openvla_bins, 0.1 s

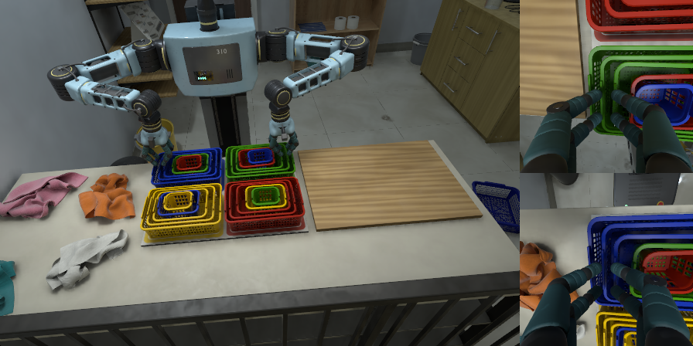R -350 -49 1079, -4 73 69, 100 -2 8, 11, tips 19 -14 131, 19 14 130, -19 14 131, -19 -14 131. L 86 -83 1083, 14 72 68, -99 14 5, 11, tips 19 14 131, 19 -14 131, -19 -14 131, -19 14 131. Base. Camera 806, -5 -72 -70

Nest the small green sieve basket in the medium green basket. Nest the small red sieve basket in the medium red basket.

133 127 127 125 134 122 0 128 130 127 128 125 127 128 125 127 128 131 127 124 128 127 123 121 132 0 128 127 128 128 129 128 128 129 128 128 126 128 128 128 128
